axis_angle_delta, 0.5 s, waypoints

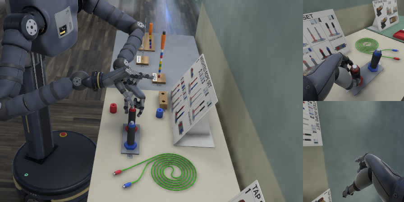R 614 -294 378, 94 -17 -29, 32 70 64, 71, tips 15 -12 123, 15 105 124, 6 43 74, -10 41 66, -22 39 60. L 518 -102 108, 3 -48 -87, -100 -8 1, 26, tips 15 -18 124, 15 -75 126, 6 -43 74, -10 -40 66, -22 -39 60. Base. Camera 930 -1209 1024, -23 78 -58, 93 34 9

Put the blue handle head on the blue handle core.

right position: -1.5 3.2 -8.8; rotation: 0.71 0.70 -0.05 57.6; gripper: 7.1; thumb: 0.0 0.0 0.0; index: 0.0 0.0 0.0; middle: 0.0 0.0 0.0; ring: 0.0 0.0 0.0; little: 0.0 0.0 0.0
left position: 0.0 0.0 0.0; thumb: 0.0 0.0 0.0; index: 0.0 0.0 0.0; middle: 0.0 0.0 0.0; ring: 0.0 0.0 0.0; little: 0.0 0.0 0.0
base: 0.0 0.0 0.0
